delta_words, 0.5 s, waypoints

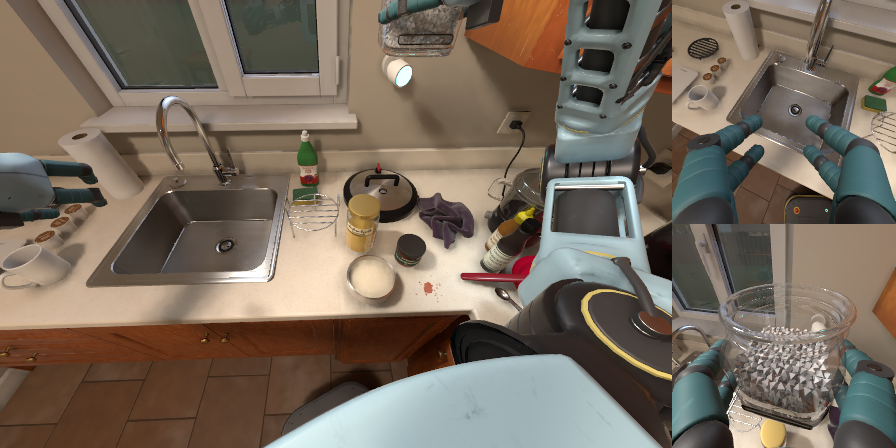R 123 29 427, -25 33 91, 97 0 26, 106, tips 19 -62 131, 19 60 132, -19 57 132, -19 -58 131. L -406 231 253, -29 72 63, 91 0 42, 44, tips 19 30 131, 19 -30 131, -19 -30 131, -19 30 131. Base. Head -25 49. Camera 600, 0 76 65, 100 0 0

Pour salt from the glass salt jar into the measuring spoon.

R right 1 up 54 near 2 tipaway 0 close 15t500516504i500449498m500449496r500549499 L right 1 up 52 near 1 tipaway 0 open 1t500500500i500499500m500499500r500501500 B500500500
